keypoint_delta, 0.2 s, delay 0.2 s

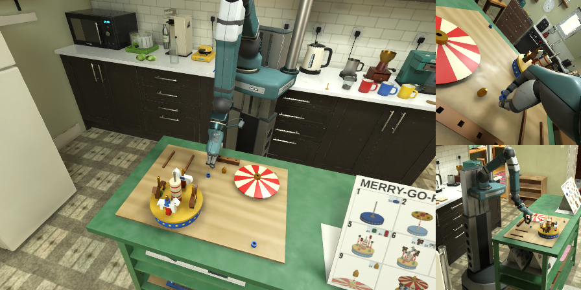R 11 594 661, -5 100 1, -27 0 -96, 3, tips 14 33 125, 16 58 125, 6 44 69. Base. Camera 1543, 3 60 80, 100 -5 0

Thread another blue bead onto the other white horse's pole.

R469422464500500496501500505t503512496i501491497m500500496 B500500500
